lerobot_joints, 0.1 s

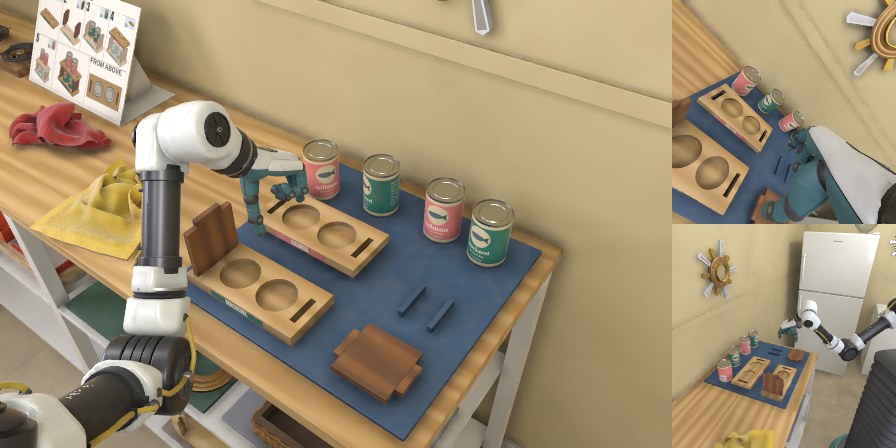R joints 43 3 93 -26 -106 16, 544 -334 261, -11 -16 -98, 82 -57 0, 52, tips 15 1 125, 15 93 125, 6 44 74, -10 40 66, -21 39 60. Torso joints 432. Base. Camera -175 -478 894, 74 6 -68, 5 -100 -3
{"j1.pos": 42.5, "j2.pos": 3.2, "j3.pos": 93.1, "j4.pos": -25.8, "j5.pos": -105.8, "j6.pos": 15.6, "grip.pos": 54, "thumb_x.pos": 14.9, "thumb_y.pos": 1.1, "thumb_z.pos": 124.5, "index_x.pos": 14.9, "index_y.pos": 92.7, "index_z.pos": 125.1, "middle_x.pos": 6.0, "middle_y.pos": 43.6, "middle_z.pos": 74.3, "ring_x.pos": -10.0, "ring_y.pos": 39.7, "ring_z.pos": 65.8, "little_x.pos": -21.1, "little_y.pos": 38.8, "little_z.pos": 59.9, "t1.pos": 432.0, "forward.pos": 0.0, "left.pos": 0.0, "turn_left.pos": 0.0}

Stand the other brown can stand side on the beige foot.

{"j1.pos": 34.5, "j2.pos": 11.1, "j3.pos": 100.0, "j4.pos": -15.9, "j5.pos": -105.0, "j6.pos": 19.4, "grip.pos": 54, "thumb_x.pos": 15.0, "thumb_y.pos": 1.3, "thumb_z.pos": 124.5, "index_x.pos": 14.9, "index_y.pos": 92.9, "index_z.pos": 125.1, "middle_x.pos": 6.0, "middle_y.pos": 43.9, "middle_z.pos": 74.3, "ring_x.pos": -10.1, "ring_y.pos": 39.6, "ring_z.pos": 65.9, "little_x.pos": -20.9, "little_y.pos": 39.1, "little_z.pos": 59.8, "t1.pos": 432.0, "forward.pos": 0.0, "left.pos": 0.0, "turn_left.pos": 0.0}
